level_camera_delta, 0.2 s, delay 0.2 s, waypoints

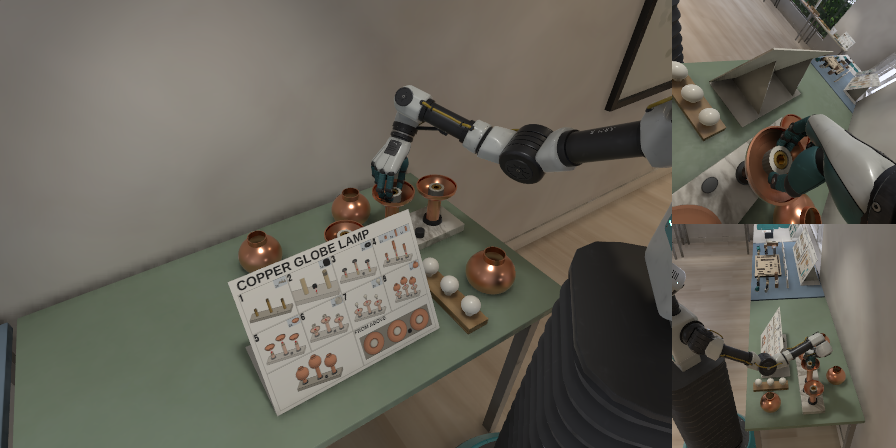R 119 663 927, 1 100 0, -63 0 -78, 38, tips 16 17 125, 24 70 126, 7 70 126, -10 40 66, -21 39 59. Base. Camera 857, -3 64 77, 100 5 0

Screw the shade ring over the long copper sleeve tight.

R500501501500507500483t501525494i498485496m499489495r500500495l501501495 B500500500
